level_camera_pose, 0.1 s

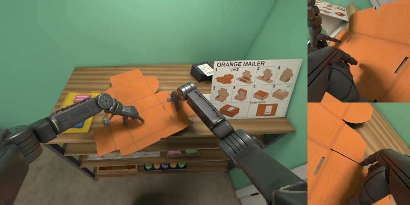R 120 619 520, 2 100 -6, -19 7 98, 61, tips 12 -10 103, 13 90 103, 5 37 63, -8 34 55, -18 33 50. L -101 614 392, 12 99 2, -98 12 -15, 60, tips 13 11 103, 13 -87 105, 5 -37 62, -9 -33 56, -17 -32 50. Base. Head -3 49. Camera 631, 0 76 65, 100 0 0
R530655380502600494481507598061t500500500i500500500m500500500r500500500l500500500 L475653348512599502402512485060t500500500i500500500m500500500r500500500l500500500 B500500500 E500500

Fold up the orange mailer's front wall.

R535655372502600493481507598060t501500500i499498500l500500501 L475654348512599502402512485060t500499501i500498499
